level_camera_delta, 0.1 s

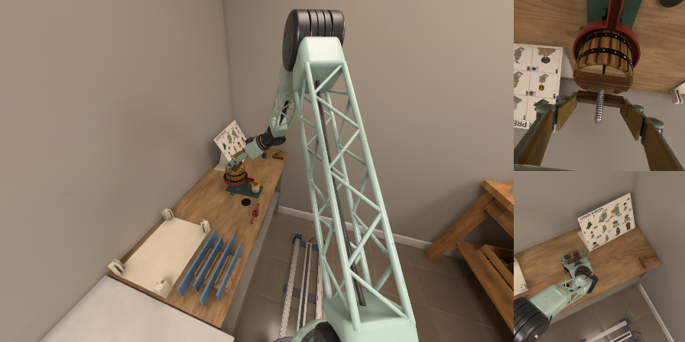R -152 566 904, -74 62 26, -33 1 -94, 94. Base. Head -20 36. Camera 1601, 0 58 81, 100 0 0

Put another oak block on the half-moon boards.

R500509500500500500491 B500500500
